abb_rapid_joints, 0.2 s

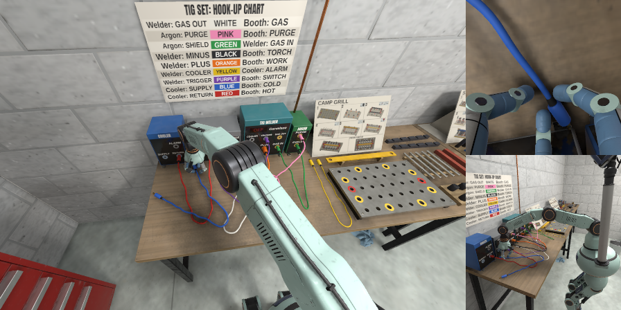R joints -26 62 47 -4 61 -20, 616 303 16, 6 2 -100, 68 73 6, 26, tips 0 -21 146, 19 11 147, -18 11 146. Torso joints 283. Base. Head -8 46. Camera 52 199 685, 69 -10 -72, -14 -99 0
MoveAbsJ [-25.6,62.0,46.6,-4.0,61.0,-19.9], vmax, fine, tool0;
g_MoveTo 26.2;
Set_thumb [0.0,-20.8,146.5];
Set_index [18.6,10.6,146.6];
Set_middle [-18.2,10.7,146.3];
Set_torso [282.8];
Set_base [0.0,0.0,0.0];
Set_head [-7.9,46.0];

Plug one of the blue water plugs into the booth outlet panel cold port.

MoveAbsJ [-25.9,60.2,50.7,-4.7,57.1,-19.0], vmax, fine, tool0;
g_MoveTo 19.7;
Set_thumb [0.0,-15.8,146.4];
Set_index [14.6,8.6,146.6];
Set_middle [-14.2,8.7,146.3];
Set_base [0.1,0.0,0.0];
